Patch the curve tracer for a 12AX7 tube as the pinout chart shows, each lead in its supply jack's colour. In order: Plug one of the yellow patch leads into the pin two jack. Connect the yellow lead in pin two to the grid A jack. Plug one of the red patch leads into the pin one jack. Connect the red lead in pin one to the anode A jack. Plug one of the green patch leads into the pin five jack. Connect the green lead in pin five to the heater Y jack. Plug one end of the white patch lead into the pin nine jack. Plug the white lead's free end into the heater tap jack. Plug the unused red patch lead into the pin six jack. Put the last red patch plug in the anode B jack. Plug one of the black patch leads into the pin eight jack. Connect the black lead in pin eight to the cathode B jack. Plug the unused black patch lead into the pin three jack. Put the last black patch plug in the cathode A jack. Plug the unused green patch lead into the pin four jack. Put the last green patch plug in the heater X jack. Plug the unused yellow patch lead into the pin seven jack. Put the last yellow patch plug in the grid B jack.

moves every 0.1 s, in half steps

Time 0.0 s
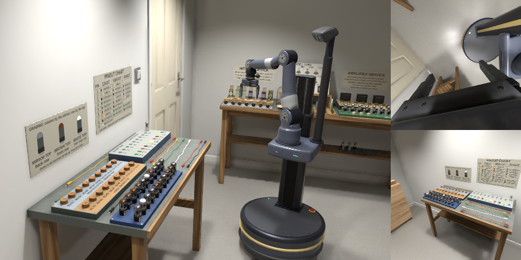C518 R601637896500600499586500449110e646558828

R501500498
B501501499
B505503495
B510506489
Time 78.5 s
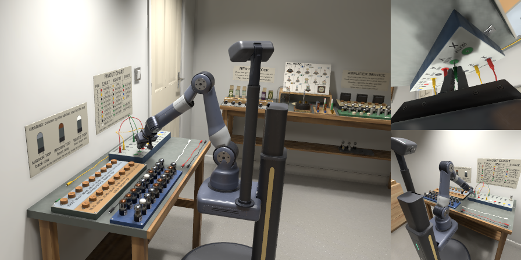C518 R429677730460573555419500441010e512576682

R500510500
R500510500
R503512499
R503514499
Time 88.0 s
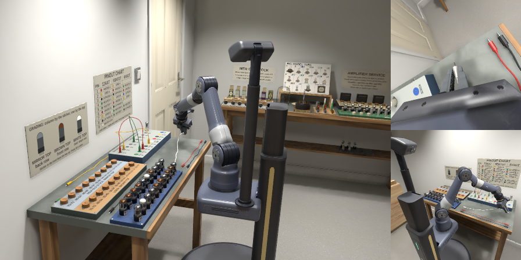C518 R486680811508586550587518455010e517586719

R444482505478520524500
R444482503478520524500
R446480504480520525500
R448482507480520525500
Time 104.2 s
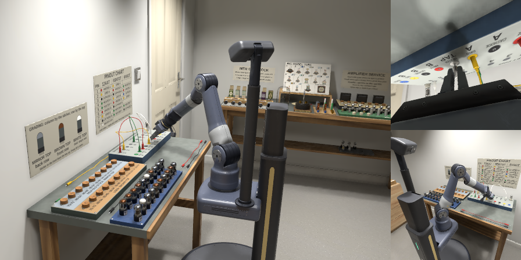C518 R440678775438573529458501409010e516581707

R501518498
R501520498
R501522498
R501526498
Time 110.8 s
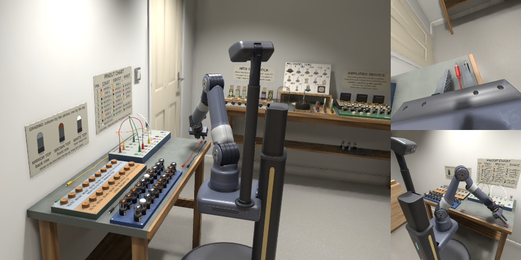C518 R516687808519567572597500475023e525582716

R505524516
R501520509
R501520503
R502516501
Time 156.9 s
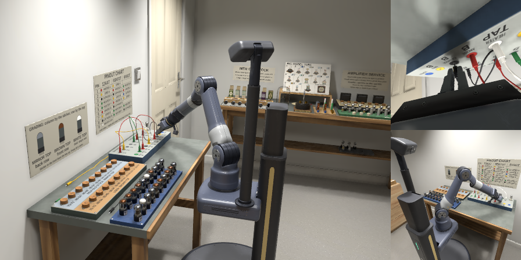C518 R446677798440569541445501417010e516586717

R501514498498500499500
R501518498
R501516498
R501520498
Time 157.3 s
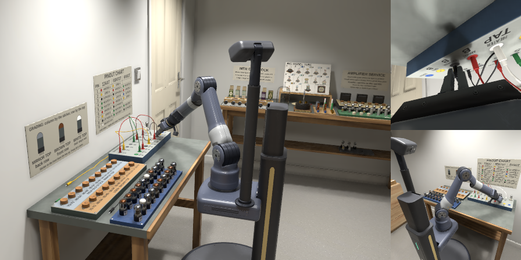C518 R446679798439568541444500417010e516586718

R501524498
R501528498
R501524498
R501530496
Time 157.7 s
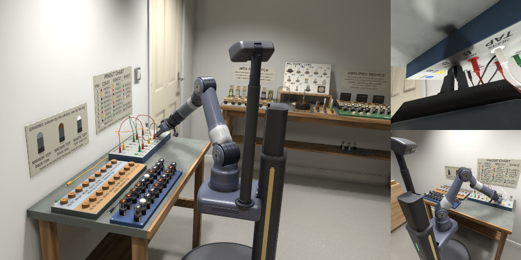C518 R446680798439567541444500417010e516587719

R501534496
R499502502500500500500
R500502500497500497500
hold
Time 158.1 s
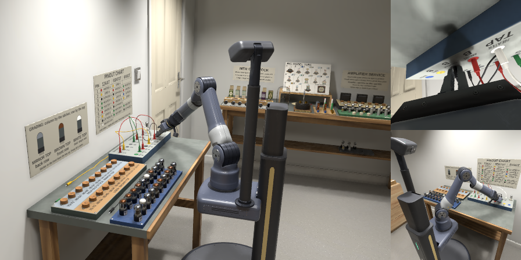C518 R446680798439567541444500417010e516587718

hold
hold
hold
R501502496497500497500
hold
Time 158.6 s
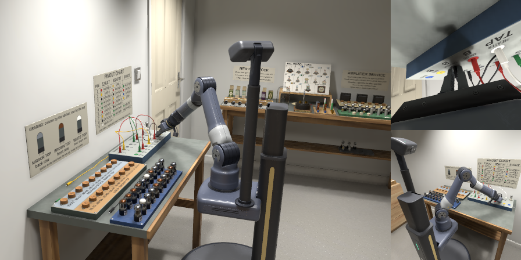C518 R446680798439568541444500417010e516587718

hold
hold
R501502496500498500510
R501502496500498500509
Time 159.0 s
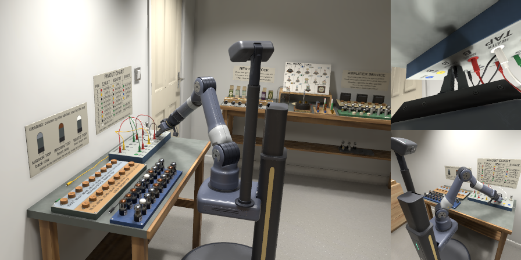C518 R446680798439568541445500417010e516586718

hold
hold
R508490496
R519476487
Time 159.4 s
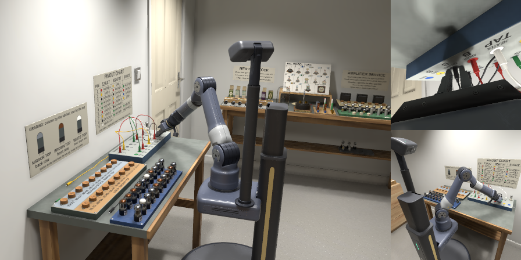C518 R446680797439569540445500417019e516586718

R526458479498502499500
R526442470
R524426464497502497500
R522414457495504496500
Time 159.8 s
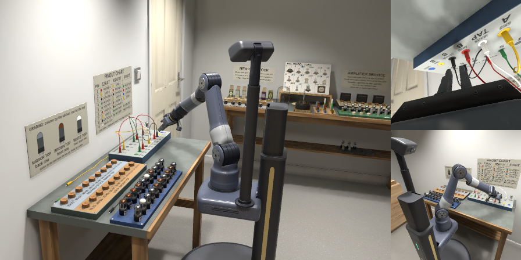C518 R452668791440570540444499417019e522579708

R517414445493506496500
R511426430491506495500
R503446417489508494500
R495472404485510493500
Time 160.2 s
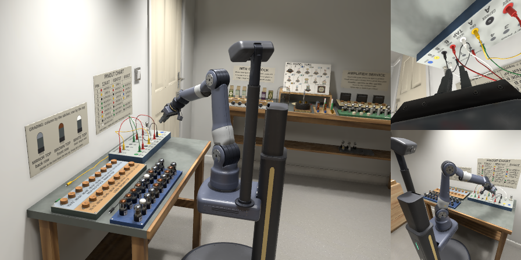C518 R454652776445574538440496420019e530572692

R489494396483510493500
R486508393483512493500
R484514392483512493503
R481516393482512490500
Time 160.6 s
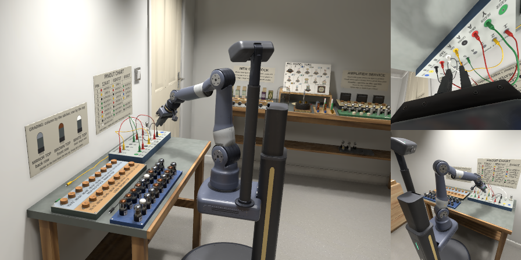C518 R452652753453582533433491427019e535570681

R481516393482512490500
R483514394482512492500
R484514392482512492500
R483516394482512492500
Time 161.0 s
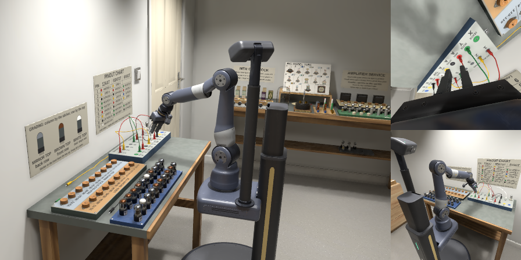C518 R448656730462589527425488435022e537570676

R482516392482514492500
R482514392480514490500
R481514393480512490500
R480516391480512491500
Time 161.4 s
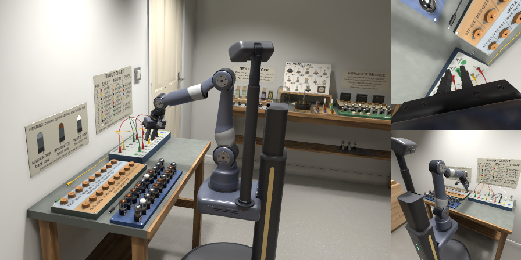C518 R444659706471594518418486445022e535570675

R482516392480514491503
R482516392480514491500
R482516392480512491500
R482514392480512490500
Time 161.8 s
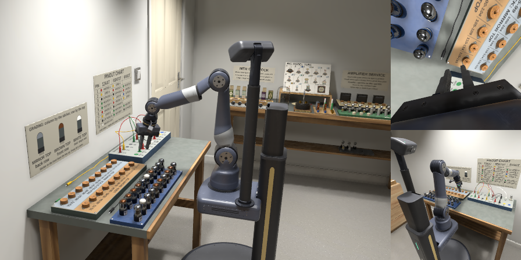C518 R440662682479597508412485455025e529571674

R480514391480514490500
R480516391480514491500
R482516392480514491500
R482514390480514491500
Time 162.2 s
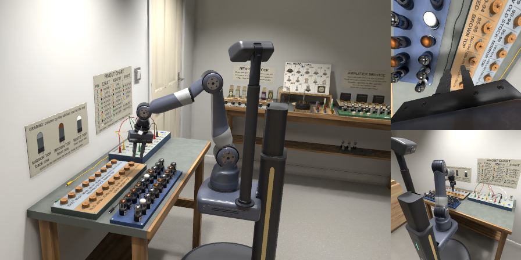C518 R436666658487599496407486467025e520573670

R482514392482512492503
R480516391480512491500
R479516393480512491500
R480514391480514490500
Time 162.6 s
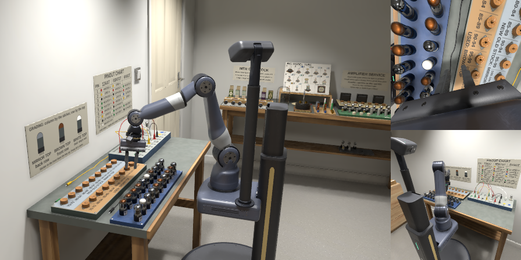C518 R432669635493599485403489477028e510576664

R482514392482514492500
R481514393482512492500
R481514393480512491500
R481514393480512491500
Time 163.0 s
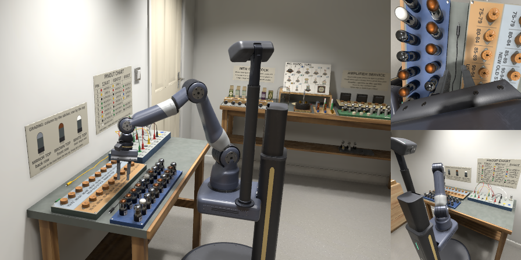C518 R428672611498596473401494488028e501582656

R483518400480514491500
R484528411476518488500
R486532433474518488500
R489530457474518488500
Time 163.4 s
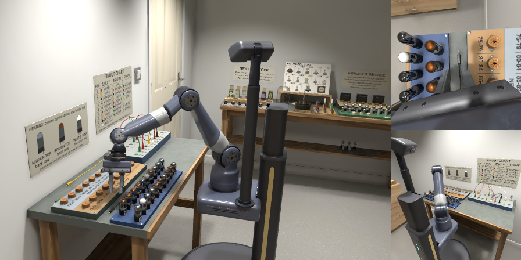C518 R425678591502591458400502500028e492589649

R493524475478516491500
R497520484483512493500
R496514492490506497500
R499504497496502499500
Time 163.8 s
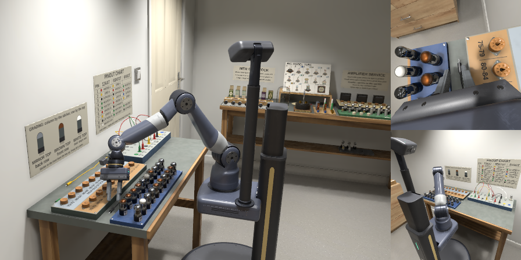C518 R423683586503585447401508509028e489592649

hold
R501498503
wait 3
R504498501
hold
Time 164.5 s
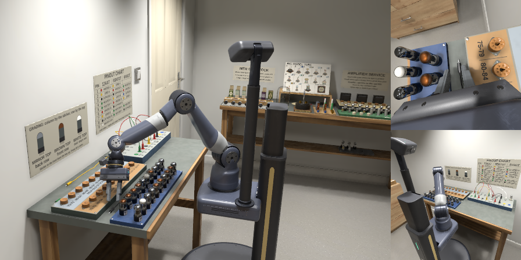C518 R423683587503585447401509509028e489592649

hold
R501498503
hold
R501498503500500500491
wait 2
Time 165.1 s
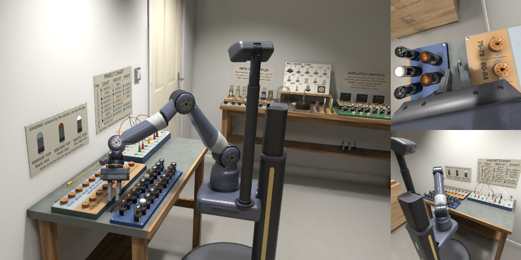C518 R423683587503585447401509509019e489592649

R502498501
R501500498
R499512491
R494528486
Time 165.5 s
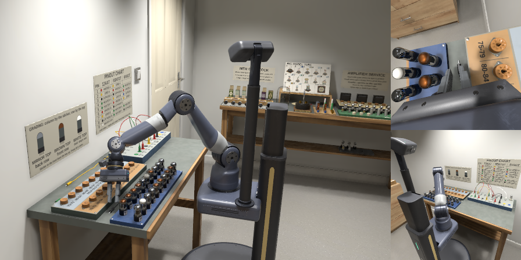C518 R423685585503585447401509509019e488593648

R495534490
R499528497
R504518501
R506510502
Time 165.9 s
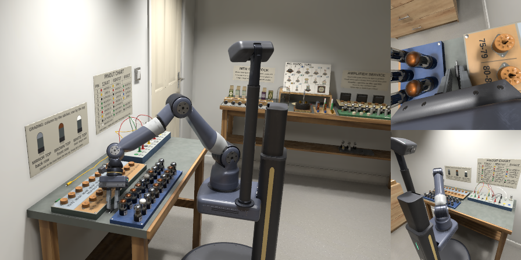C518 R423691584503585447401509509019e485596646

R506506502
R506506502
hold
hold
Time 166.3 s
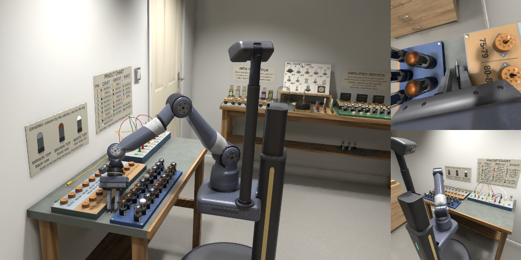C518 R423691584502585447401508509020e485595646

R506506502501500498480
hold
hold
R504502501
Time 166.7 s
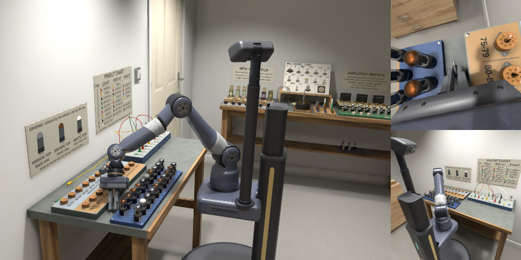C518 R423692584503585447401508509010e485596646

hold
hold
R504482501500500500500
R505458504
R508436515
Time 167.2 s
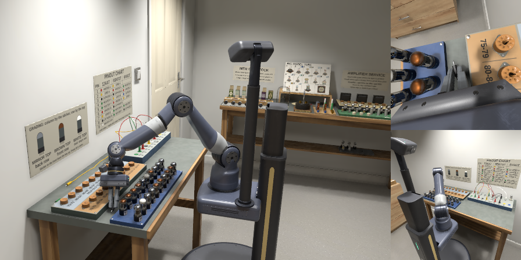C518 R423687584502585447401508509010e487594647

R513432531503500503500
R524434556507500504500
R536442578509500505500
R539446588509500505500
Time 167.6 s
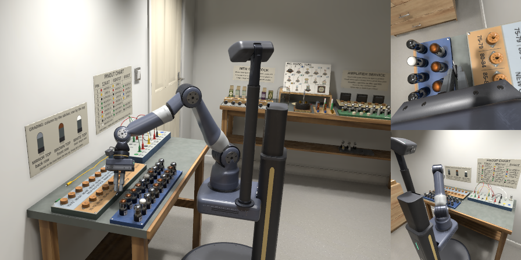C518 R428674596500587450401505509010e497584654

R539446590509500505500
R539448588511500506500
R541448590511500506500
R541446590511500506500
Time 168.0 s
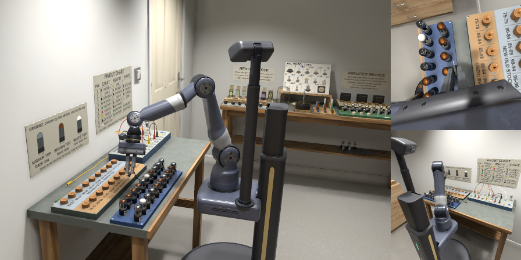C518 R437662615496590456400500510010e513575664

R539448590511500506500
R539450590511500504500
R540450592511500504500
R542452593511500506500
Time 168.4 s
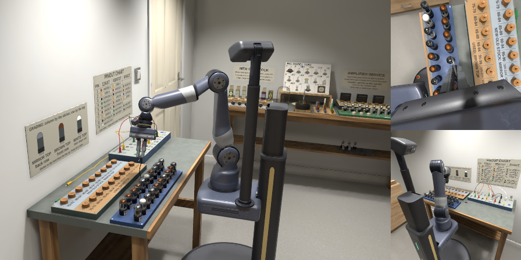C518 R445651635492593464401495510010e529571671

R542456593511498506500
R544458594511498506500
R543458595511500506500
R543458595511500506500
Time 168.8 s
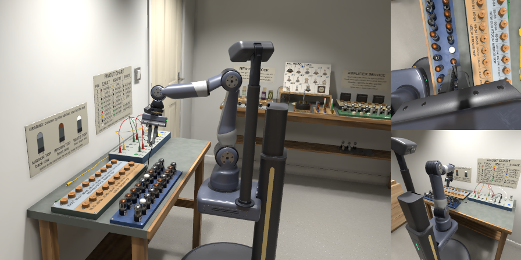C518 R455642655487595470401490509010e545570673

R543458595513500506500
R542460593513500506500
R543460595511500506500
R541460595511500504500
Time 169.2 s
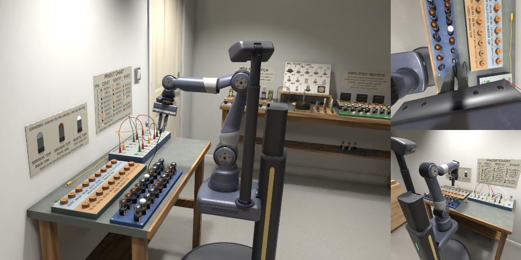C518 R465633675483596478402484508010e557571670

R541458595511500504500
R541458597513500506500
R543460597513500506500
R543460595511500506500
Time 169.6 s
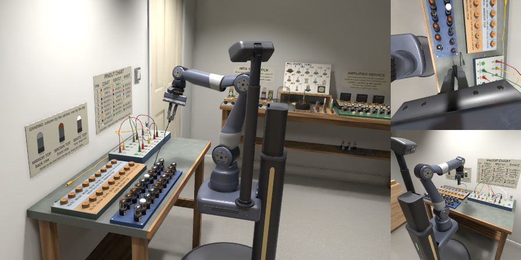C518 R474624696478597486402479506010e560572664

R541460595511500506500
R543458597511500506500
R543458597511500504500
R543460597513500504500
